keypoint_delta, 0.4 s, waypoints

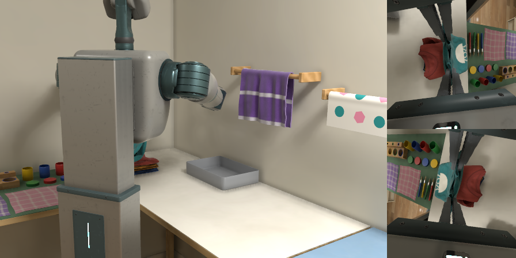R -238 438 2024, -38 92 -14, 71 38 59, 6. L -309 438 2108, -19 92 -34, -71 -37 -59, 6. Base. Camera 631, 0 20 98, 100 -1 0

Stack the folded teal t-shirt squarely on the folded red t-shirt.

R544564536482486487474487480 L545564537483486486475488480 B500500500
